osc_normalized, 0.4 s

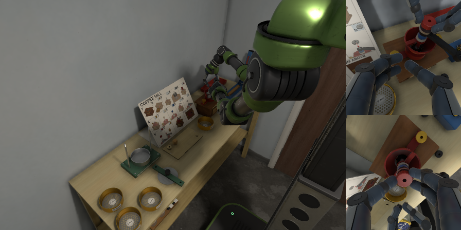R 617 -436 1015, -5 0 -100, -75 -66 4, 19, tips 0 -18 145, 12 18 146, -12 18 146. L 560 -357 995, 64 -37 -67, -50 -87 0, 4, tips 0 11 145, 12 -10 147, -12 -10 146. Base. Camera -13 707 1765, 51 -59 -62, -76 -65 -1

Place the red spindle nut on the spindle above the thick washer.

[0.004, -0.001, -0.002, -0.006, -0.005, -0.402, 0.94, 0.000, 0.000, 0.000, 0.000, 0.000, 0.000, 0.000, 0.000, 0.000, 0.000, 0.000, 0.000, 0.000, 0.000, 0.000, 0.94, 0.000, 0.000, 0.000, 0.000, 0.000, 0.000, 0.000, 0.000, 0.000, 0.000, 0.000, 0.000]
